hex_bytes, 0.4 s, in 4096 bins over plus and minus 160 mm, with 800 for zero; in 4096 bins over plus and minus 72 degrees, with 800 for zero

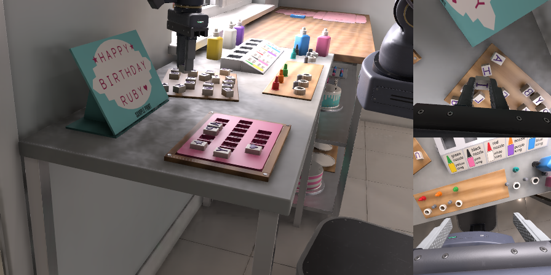R 328 52 1337, 0 100 0, 48 0 88, 110. L -36 244 1022, -1 100 0, -54 0 84, 25. Camera 322, 2 39 92, 100 -6 0

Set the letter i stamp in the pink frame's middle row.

8008008008008008000008593627F48017FF66BDB2
